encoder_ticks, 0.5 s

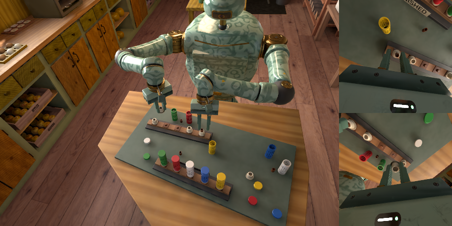R joints 114 38 -79 95 150 -136 -116, 533 -195 165, 0 0 -100, 72 -69 0, 20. L joints 102 10 -78 96 114 -128 -46, 537 -7 93, 34 4 -94, 11 -99 0, 25. Torso joints 210. Base. Camera 1092 89 808, -62 -27 -74, -29 95 -11
3343,2486,1154,3130,3759,501,726,20,3208,2156,1159,3145,3348,595,1526,25,210,0,0,2048

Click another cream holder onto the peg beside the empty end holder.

3219,2508,1183,3210,3629,570,714,15,3191,2271,1236,3060,3375,584,1326,37,210,0,0,2048
